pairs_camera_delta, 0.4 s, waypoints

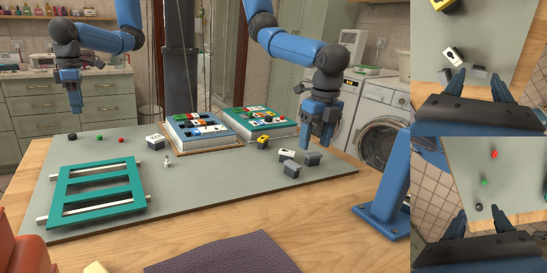R -406 -95 824, -2 91 41, 34 39 -86, 58. L 303 18 719, -2 91 41, 96 -9 26, 58. Base. Camera 386, 2 -91 -41

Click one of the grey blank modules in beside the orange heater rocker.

R: position x=+0 y=+0 z=+0 | L: position x=+1 y=+18 z=+7 rotation rx=+0.1 ry=-0.1 rz=+0.0 | base forward=+0 left=+0 turn_left=+0.0
